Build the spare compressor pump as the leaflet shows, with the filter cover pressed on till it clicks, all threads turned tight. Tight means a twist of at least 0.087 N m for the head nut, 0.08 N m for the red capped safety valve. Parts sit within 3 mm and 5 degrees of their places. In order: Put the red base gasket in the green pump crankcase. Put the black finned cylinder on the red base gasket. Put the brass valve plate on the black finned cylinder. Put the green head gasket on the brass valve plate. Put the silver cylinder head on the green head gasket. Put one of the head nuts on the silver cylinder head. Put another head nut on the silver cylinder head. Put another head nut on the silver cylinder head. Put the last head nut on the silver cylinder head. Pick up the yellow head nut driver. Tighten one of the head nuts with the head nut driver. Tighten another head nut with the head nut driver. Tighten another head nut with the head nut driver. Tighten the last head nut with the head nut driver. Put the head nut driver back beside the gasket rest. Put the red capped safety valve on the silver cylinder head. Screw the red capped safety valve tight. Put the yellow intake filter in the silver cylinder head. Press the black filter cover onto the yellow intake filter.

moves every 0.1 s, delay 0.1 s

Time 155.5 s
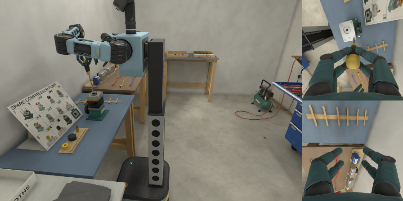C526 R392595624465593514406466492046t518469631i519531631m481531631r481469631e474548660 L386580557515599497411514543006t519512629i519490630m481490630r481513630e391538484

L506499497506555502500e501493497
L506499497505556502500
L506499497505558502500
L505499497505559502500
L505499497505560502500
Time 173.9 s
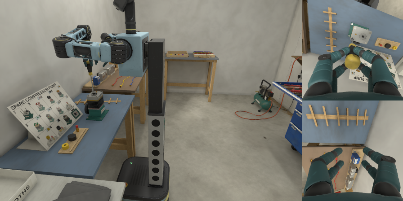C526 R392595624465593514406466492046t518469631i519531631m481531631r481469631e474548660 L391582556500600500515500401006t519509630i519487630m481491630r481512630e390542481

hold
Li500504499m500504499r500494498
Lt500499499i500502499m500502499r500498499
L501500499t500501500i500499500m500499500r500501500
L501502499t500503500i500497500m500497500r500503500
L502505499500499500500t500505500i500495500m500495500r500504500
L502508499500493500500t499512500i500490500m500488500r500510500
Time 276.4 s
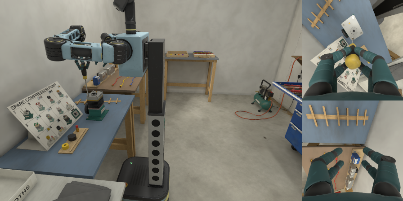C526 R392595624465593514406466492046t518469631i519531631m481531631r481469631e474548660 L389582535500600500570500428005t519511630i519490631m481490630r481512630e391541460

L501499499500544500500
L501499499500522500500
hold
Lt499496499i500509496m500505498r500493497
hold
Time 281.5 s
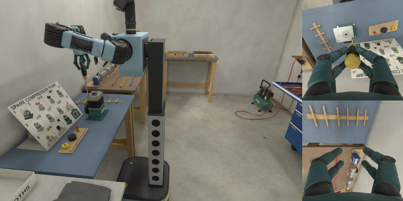C526 R392595624465593514406466492046t518469631i519531631m481531631r481469631e474548660 L389581535500600500473500404014t519514631i519483631m481484631r481517631e395526458

Li500501500m500505500r500495500
Lt499497499i500505499m500503499r500496499
L501499498500501500500t499492496i500514494m500511495r500488495
L501499498500508500500t500490495i500518492m500515493r500485493
L501499499500516500500i500516493m500513494
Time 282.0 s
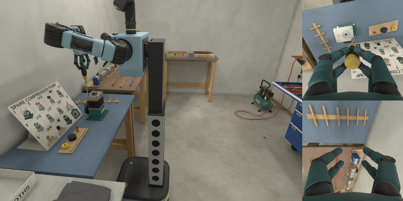C526 R392595624465593514406466492046t518469631i519531631m481531631r481469631e474548660 L389582535500600500472500404007t519509631i519486631m481490630r481513631e395526458

L502499499501528500500
L502499499501539500500
L502499499500552500500t499493496i500516493m500512494r500486493
L501499499500562500500t499491496i500518492m500514493r500484492
L501499499500568500500t499490495i500520490m500516492r500482491
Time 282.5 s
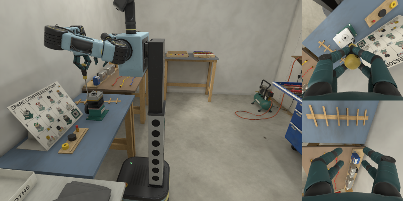C526 R392595623465593514406466492046t518469631i519531631m481531631r481469631e474548660 L389582535500600500425500434004t519507629i519487631m481491629r481512630e394529458

L501499499500570500500i500521490m500516491r500481491
L501499498500570500500t499489495i500522490m500517491r500480491
L501499498500570500500
L501499498500570500500e498507502
L501499499501571500500
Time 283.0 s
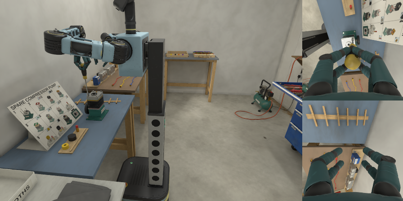C526 R392595624465593514406466492046t518469631i519531631m481531631r481469631e474548660 L389582535501600500406501535002t519506629i519488631m481492629r481512630e393534459

L501499499501571500500
L502499499501571500500
L502499498500570501500
L501499499500570501500
L501499498500571500500
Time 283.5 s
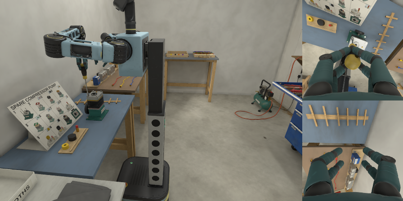C526 R392595624465593514406466492046t518469631i519531631m481531631r481469631e474547660 L389582535500600500489500599002t519506629i519488631m481492629r481512630e392537459

L501499499500567500500e499505501
L501499498500546500500
L501499498500523500500
Lt499492496i500518491m500513493r500483492
Lt499490495i500521490m500515492r500481491
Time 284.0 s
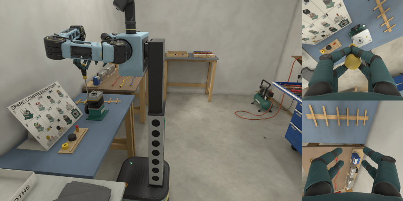C526 R392595624465593514406466492046t518469631i519531631m481531631r481469631e474547660 L389582535500600500559500581001t520505629i519488631m481494629r481512630e391539459

Li500522489m500516492r500480490
L501499499501502500500
L501499499501515500500
L502499499500531500500
L502499499500547500500
L502499499500553500500
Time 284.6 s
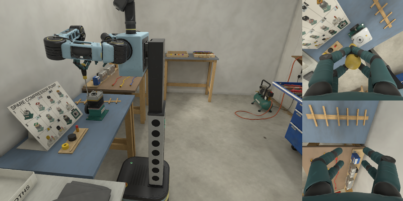C526 R392595623465593514406466492046t518469631i519531631m481531631r481469631e474547660 L389582535500600500571500570001t520505629i519488630m481495629r481512630e391540459

L501499499500540500500
L501499498500521500500
hold
Lt498493497i500520491m500510494r500482492
Li500519491
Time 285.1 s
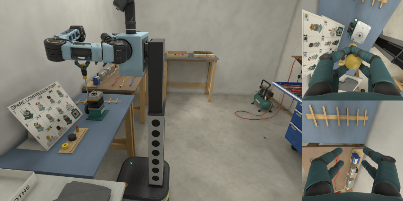C526 R392595624465593514406466492046t518469631i519531631m481531631r481469631e474547660 L389582535500600500596500527000t521503628i519488630m481497628r481512630e391542460

Lt499494497i500518492m500509495r500483492
Lt499500499i500512495m500502498r500489495
Lt499511502i500499499m500490502r500502500
Lt499518503i500490501m500481503r500510501
Lt498519503i500489501m500480503r500511501
Lt498516501i500489500m500484501r500510500
Lt499505500i500495500m500493501r500504500
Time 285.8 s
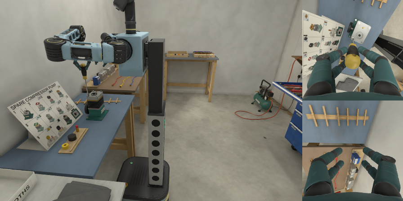C526 R392595624465593514406466492046t518469631i519531631m481531631r481469631e474547660 L389581535500600500596500527026t520521631i519479631m481480631r481521631e391541460

Li500499500m500499500
Lt500498500r500499500
L501501499
L501504499
L501507499
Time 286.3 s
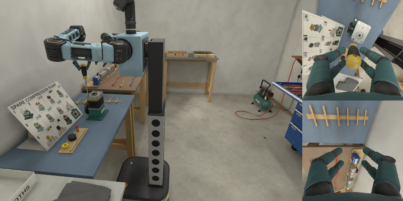C526 R392595624465593514406466492046t518469631i519531631m481531631r481469631e474547660 L389582535500600500596500527031t519524631i519477631m481477631r481523631e391542460

L501508499
L501507498
hold
L501498499
L501493499
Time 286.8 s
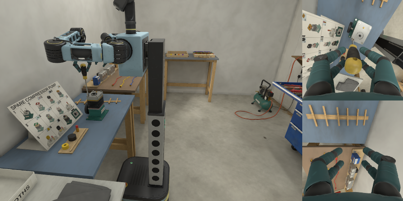C526 R392595624465593514406466492046t518469631i519531631m481531631r481469631e474547660 L389585535500600500596500527030t519523631i519477631m481477631r481523631e391543459

L501491499
L502491499
hold
L501497498
hold
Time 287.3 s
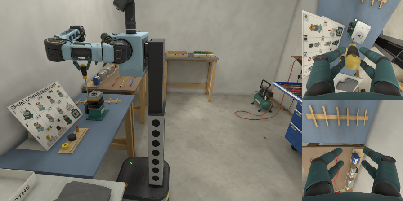C526 R392595624465593514406466492046t518469631i519531631m481531631r481469631e474547660 L389582535500600500596500527030t519523631i519477631m481477631r481523631e391542460

hold
hold
Lt500495500i500505500m500505500r500495500
hold
Lt500495500i500505500m500505500r500495500
Lt500495500i500505500m500505500r500495500
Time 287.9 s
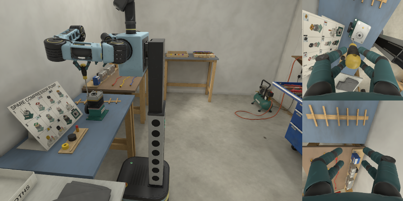C526 R392595624465593514406466492046t518469631i519531631m481531631r481469631e474547660 L389581535500600500596500527022t519519631i519481631m481481631r481519631e391542460

Lt500495500i500505500m500505500r500495500
Lt500495500i500505500m500505500r500495500
Lt500495500i500505500m500505500r500495500
Lt500496500i500501500m500505500r500500499
Lt500497499i500506498m500504499r500495498
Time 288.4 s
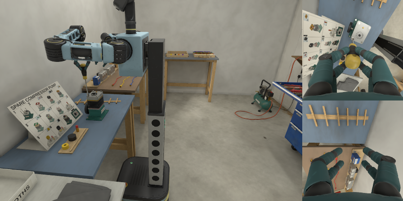C526 R392595624465593514406466492046t518469631i519531631m481531631r481469631e474547660 L389581535500600500596500527010t519512631i519485632m481487631r481514631e391542460

Lt500492496i500515494m500511495r500486494
Lt500487493i500522489m500518490r500479490
Li500522489m500518490r500478490
Li500521489
Lt499495498i500514494m500509496r500486494
Lt499494497i500517492m500511494r500484492
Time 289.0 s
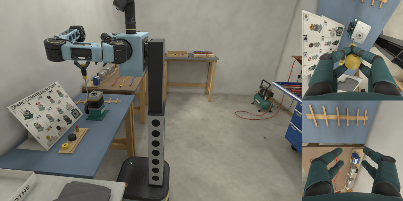C526 R392595624465593514406466492046t518469631i519531631m481531631r481469631e474547660 L389582535500600500596500527003t519508629i519488631m481492629r481512630e391542460

Lt499492496i500519491m500513493r500482491
Lt499491496i500521490m500515492r500480490
hold
hold
Lm500515492
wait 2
L501498499500493500500
L501498499500488500500
L501499499500489500500
L502499499t499495498i500514494m500509496r500486494
L501495499
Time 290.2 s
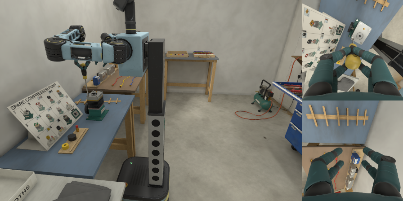C526 R392595624465593514406466492046t518469631i519531631m481531631r481469631e474547660 L389581535501600500593500537003t519507629i519489631m481493629r481512630e391541460

L501490499500499500500
L501486500500494500500e501489502
L502484501500487500500e502482503
L503488504500476500500t499494497i500516493m500511495r500485493e503478503
L504494506499466499500t499492496i500518491m500513493r500483492e502483506
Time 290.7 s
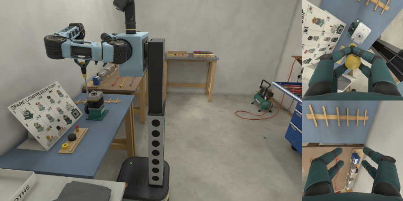C526 R392595623465593514406466492046t518469631i519531631m481531631r481469631e474548660 L389577535501600500590500544003t519508629i519488631m481492629r481512630e391538460

L504498508499457499500t500491496i500520490m500515492r500481491e501488509
L504500508498452498500t500490495i500521489m500516491r500480490e500493510
L503500509498450499500e500493511
L504500509498450499500m500515492e501491510
L504499509498450499500e501491511
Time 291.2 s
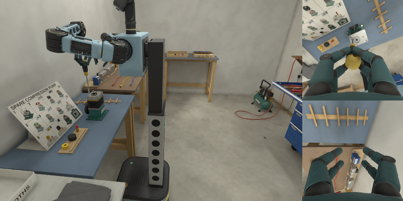C526 R392595624465593514406466492046t518469631i519531631m481531631r481469631e474548660 L390576539503600498545500589002t520507629i519489630m481493629r481512630e392532464

L504499509497449499500
L504500509497449499500
L504500510496449500500
L504500509496449500500
L504499510496449500500
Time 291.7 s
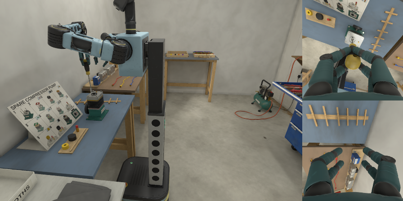C526 R392595624465593514406466492046t518469631i519531631m481531631r481469631e474547660 L391576544507600497468505595002t520507629i519489630m481493629r481512630e392528469

L504499509495449500500
L505500509495450500500
L505500509495450500500
L504500510495450500500
L504500510494449500500
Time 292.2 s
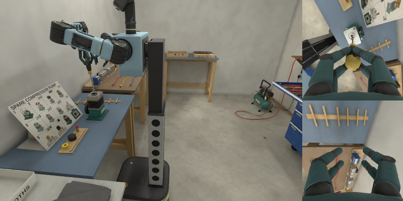C526 R392595624465593514406466492046t518469631i519531631m481531631r481469631e474547660 L393577549509599496410510543002t520507629i519489630m481493629r481512630e394524475

L504499510493449501500e506488516
L505499510493449501500e507487516
L505499511493450501500e507488516
L505500511493450501500e507490516
L504500510493451501500
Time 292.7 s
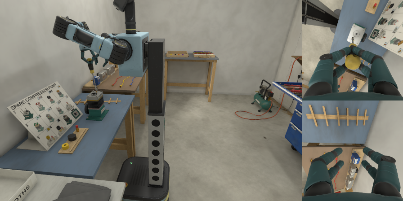C526 R392595624465593514406466492046t518469631i519531631m481531631r481469631e474548660 L394577554513599494407510465002t520507629i519489630m481493629r481512630e396519481

L503500509493455502500
L504500508494461501500
L503499506495469501500
L503499504497477501500
L502501502498486501500
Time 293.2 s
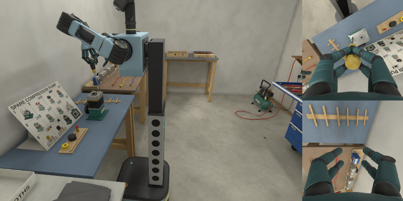C526 R392595624465593514406466492046t518469631i519531631m481531631r481469631e474548660 L396577559516599493448502415002t520507629i519489630m481493629r481512630e399515487

L502503500
L501504499
L501503498
L501502498
hold
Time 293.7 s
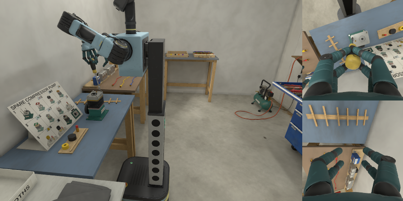C526 R392595624465593514406466492046t518469631i519531631m481531631r481469631e474548660 L396578560516598493459500409002t520507629i519489630m481493629r481512630e400515488

L501501499
hold
hold
hold
L504499498
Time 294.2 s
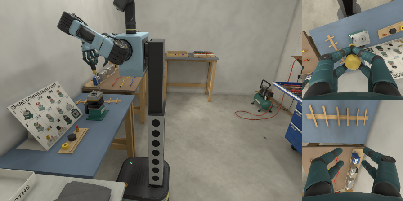C526 R392595624465593514406466492046t518469631i519531631m481531631r481469631e474548660 L396579560516599493459500409002t520507629i519489630m481493629r481512630e399515488

L506499497
L506499497
L505499497
L504500497
L503501498
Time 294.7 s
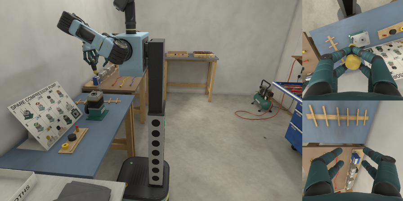C526 R392595624465593514406466492046t518469631i519531631m481531631r481469631e474548660 L397579559516599493459500409002t520507629i519489630m481493629r481512630e399515487

L502502498
L501503499
hold
L501501498
L502501498
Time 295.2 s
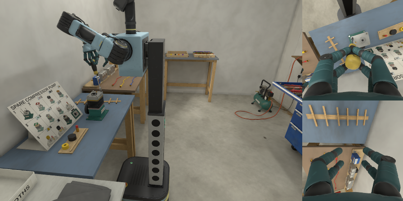C526 R392595624465593514406466492046t518469631i519531631m481531631r481469631e474548660 L398580559516599493459500409002t520507629i519489630m481493629r481512630e399515487

L503501498500500499500
L502500498499500499500
L502501498499502498500
L501501499502513498500
L502501499504526497500
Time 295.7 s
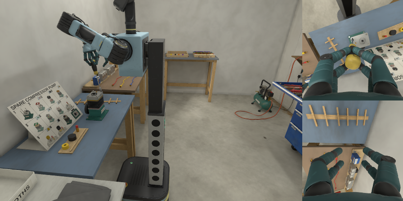C526 R392595624465593514406466492046t518469631i519531631m481531631r481469631e474548660 L398581559517598492457500410002t520507629i519489630m481493629r481511630e399516488

L502501498506537496500
L502501497507542496500
L503500497508545496500
L504500496509546498500
L506500496510548498500
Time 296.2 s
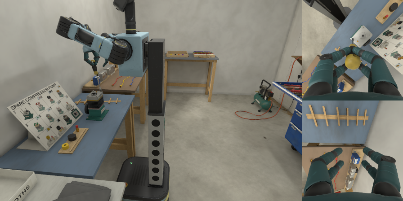C526 R392595624465593514406466492046t518469631i519531631m481531631r481469631e474548660 L398581559517598492415511449002t520507629i519489630m481493629r481511630e397520487

L506499496509549498500
L506499496508549499500
L506499496508549499500
L506498496508550499500
L506499496508552499500
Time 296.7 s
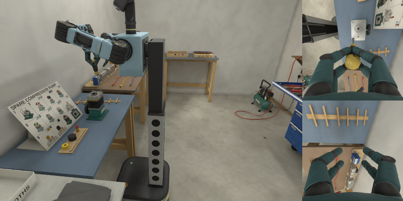C526 R392595624465593514406466492046t518469631i519531631m481531631r481469631e474548660 L400581558514599494404515524002t520507629i519489630m481493629r481511630e394524484

L506499496508552500500
L505499496507553500500
L505499496507553500500
L506499497506555500500
L506499497506556501500
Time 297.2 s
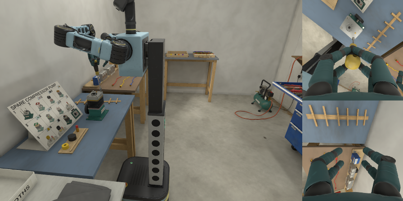C526 R392595623465593514406466492046t518469631i519531631m481531631r481469631e474548660 L402580556510599496453508588002t520507629i519489630m481493629r481511630e393529482

L506499497506558501500
L506499496506559501500
L505499496505560501500e498507498
L505499496505562501500e499504499
L506500497504563502500e499505500
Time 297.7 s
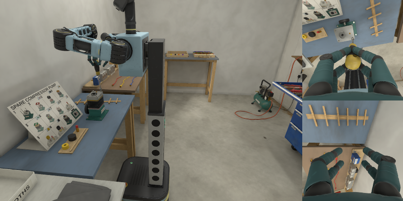C526 R392595624465593514406466492046t518469631i519531631m481531631r481469631e474548660 L404580556505600498541500591002t520507629i519489630m481493629r481511630e391533481

L506500497504564502500
L506500497503564502500
L504500497502565501500
L502500498501566501500
L501500499500567500500
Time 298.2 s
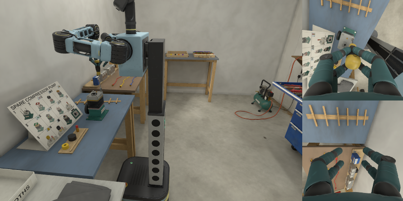C526 R392595624465593514406466492046t518469631i519531631m481531631r481469631e474548660 L406580555501600499599499514002t520507629i519489630m481493629r481511630e391536481

L501500500501567500500
L501501499500567500500
L502501499501567500500e500502502
L502501499500568500500e501493500
L502500499500565500500
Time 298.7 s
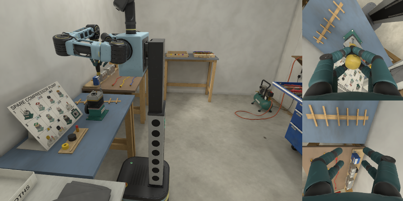C526 R392595624465593514406466492046t518469631i519531631m481531631r481469631e474548660 L406581555500600499562499421002t520507629i519489630m481493629r481511630e390539482

L501500498500545500500
L501500498500522500500
hold
L501500499500501500500
hold
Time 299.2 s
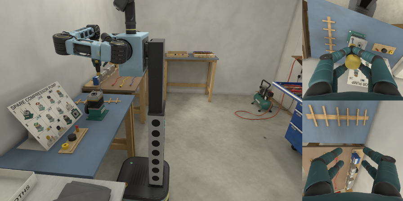C526 R392595624465593514406466492046t518469631i519531631m481531631r481469631e474548660 L406581555500600499516499401002t520507629i519489630m481493629r481511630e391538482

L501500499t499492496i500520490
L501500498501500500500t499497498i500513494m500508496r500487494
L501501498t499507501i500500498m500495500r500501499
L501503498t499514502i500490500m500486502r500510501
L501506498500499500500t499515502i500488501m500484502r500511501
L501508498500493500500t499512502i500489501m500485502r500510501
L501509499500485500500t500504501i500495501m500493501r500505501
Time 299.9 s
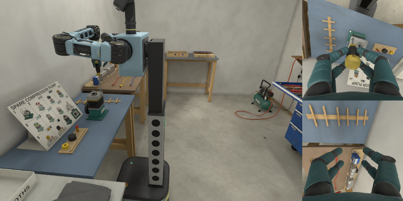C526 R392595623465593514406466492046t518469631i519531631m481531631r481469631e474548660 L406582555500600500516500401017t519517630i519484630m481485630r481517630e390539481

L501509499500473500500i500499500m500499500r500501500
L501508499500462500500t500498500m500501500
L501506498500449500500
L501502498500439500500
L501500498500433500500
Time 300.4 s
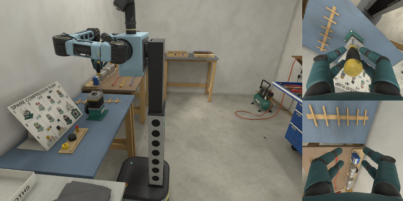C526 R392595624465593514406466492046t518469631i519531631m481531631r481469631e474548660 L406586555500600499551499414030t518523631i519477631m481477631r481523631e390540481

L501499499500431500500
L502500499500431500500
L502500499500431501500e502488500
L501499499500431501500
L501499498500431500500
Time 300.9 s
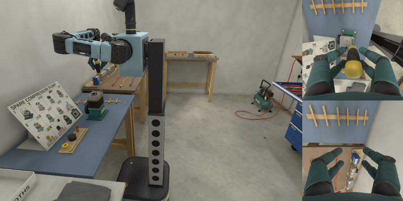C526 R392595624465593514406466492046t518469631i519531631m481531631r481469631e474548660 L406587555501600500599499511029t518522631i519477631m481477631r481523631e391537480

L501499498500431500500
L501500498500431500500
L501499499500430500500
L501499499500430500500
L501500499500431500500
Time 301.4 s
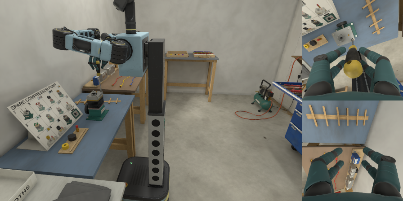C526 R392595624465593514406466492046t518469631i519531631m481531631r481469631e474548660 L406586555501600500537500593029t518522631i519477631m481477631r481523631e392532480

L501500499500431500500
L501500499499431500500
L501499499499430500500e505484501
L501498499500431500500
L501496498500431501500
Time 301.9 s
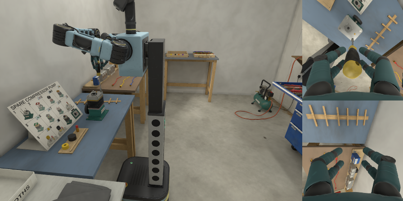C526 R392595624465593514406466492046t518469631i519531631m481531631r481469631e474548660 L406586555501600500436501577029t518522631i519477631m481477631r481523631e393527480

L501493498500431500500
L501491498500430500500
L501490499500431500500
L501491499499431500500
L501492499500431500500
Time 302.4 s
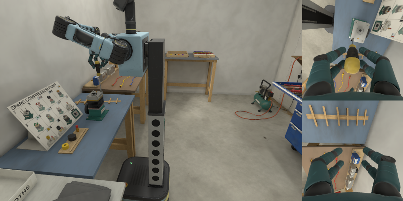C526 R392595623465593514406466492046t518469631i519531631m481531631r481469631e474547660 L406584555500600500402500479029t518522631i519477631m481477631r481523631e396519479

L501494499500434500500
L501496498500455500500
L501498498500478500500
hold
hold
